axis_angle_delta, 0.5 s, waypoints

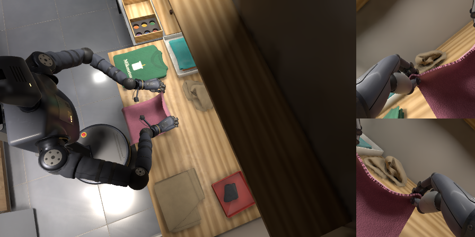R 620 -114 888, 51 11 -86, 84 19 52, 0, tips 16 45 122, 23 56 126, 5 55 124, -13 51 122, -27 53 109. L 618 103 889, 51 -11 -86, -84 17 -52, 0, tips 17 -48 121, 22 -57 125, 3 -56 124, -13 -51 122, -27 -54 109. Base. Camera 431 -467 2136, 17 27 -95, 94 -34 7

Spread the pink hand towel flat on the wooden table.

right position: -4.7 -0.1 -1.6; rotation: 0.27 -0.93 0.23 3.2; thumb: 0.5 3.3 -2.2; index: -0.3 -2.2 -1.1; middle: 0.1 -0.9 -0.5; ring: 0.0 0.1 0.0; little: 0.0 0.0 0.0
left position: -5.0 -0.3 -1.6; rotation: -0.13 -0.97 0.19 2.9; thumb: 0.4 -3.1 -2.0; index: -0.3 2.3 -1.1; middle: 0.1 0.9 -0.5; ring: 0.0 0.0 0.0; little: 0.0 0.0 0.0
base: 0.0 0.0 0.0
